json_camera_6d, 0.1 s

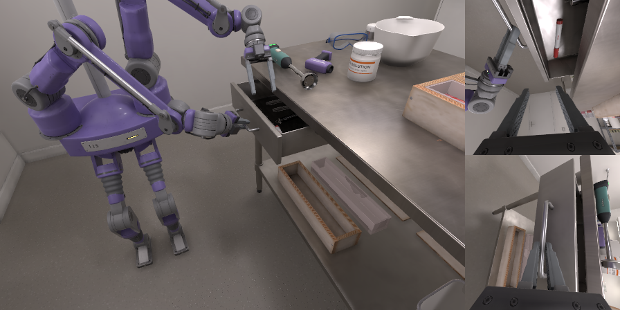R 46 -114 996, 53 -9 84, 48 -79 -39, 12. L 101 -213 872, 17 98 -8, 98 -16 8, 55. Camera 583, -8 -78 -63
{"right": {"position": [0.046, -0.114, 0.996], "rotation": [-0.696, -0.611, 0.377, 0.482, -0.787, -0.386], "gripper": 0.012}, "left": {"position": [0.101, -0.213, 0.872], "rotation": [-0.064, 0.096, 0.993, 0.984, -0.161, 0.079], "gripper": 0.055}}

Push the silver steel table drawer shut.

{"right": {"position": [0.094, -0.127, 1.007], "rotation": [-0.694, -0.611, 0.381, 0.478, -0.787, -0.391], "gripper": 0.000}, "left": {"position": [0.102, -0.223, 0.863], "rotation": [-0.064, 0.102, 0.993, 0.984, -0.161, 0.079], "gripper": 0.070}}
